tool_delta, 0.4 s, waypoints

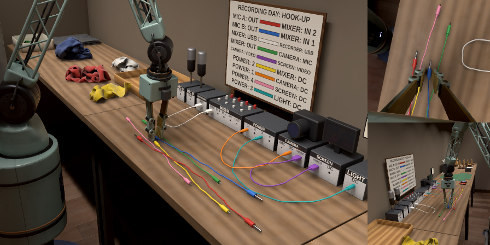R -101 660 1415, -7 99 10, 80 0 60, 24. Base. Camera 686, 0 40 92, 100 -1 0

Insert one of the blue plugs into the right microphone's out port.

R496500500500499500500 B500500500
